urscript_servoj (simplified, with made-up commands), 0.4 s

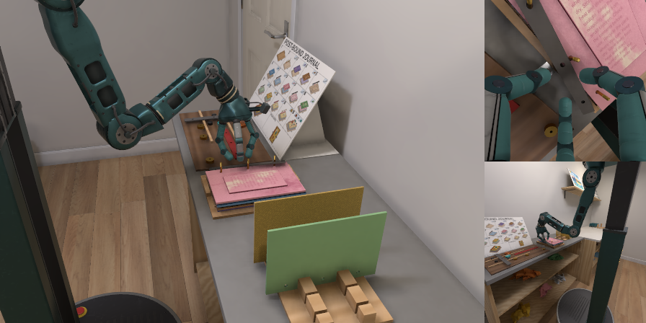R joints -21 8 110 -16 -83 169, 458 59 67, 2 -36 -93, -93 -35 11, 42, tips 0 -29 152, 25 14 152, -25 15 153. Torso joints 696. Base. Camera 212 -948 630, 21 84 -49, 97 -25 0
servoj([-0.3665, 0.1387, 1.9265, -0.2780, -1.4557, 2.9483])
rq_move(183)
set_thumb([0.000, -0.029, 0.152])
set_index([0.025, 0.014, 0.152])
set_middle([-0.025, 0.015, 0.153])
set_torso([0.696])
set_base([0.000, 0.000, 0.0000])

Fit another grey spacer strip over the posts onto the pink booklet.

servoj([-0.3576, 0.1234, 1.8788, -0.2815, -1.4018, 2.9519])
rq_move(184)
set_thumb([0.000, -0.030, 0.153])
set_base([0.000, 0.000, -0.0001])
